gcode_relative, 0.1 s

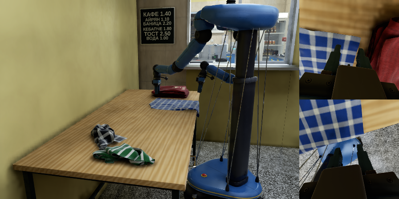R 331 -45 907, 12 10 -99, 56 -83 -2, 35. L 669 158 867, 0 0 -100, 56 -83 0, 38. Base. Camera -1078 1521 1359, 78 -57 -25, -59 -81 -2

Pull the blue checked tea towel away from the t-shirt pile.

T1 G91 G1 X0.1 Y0.0 Z-7.8
T2 G91 G1 X0.0 Y0.0 Z-8.1
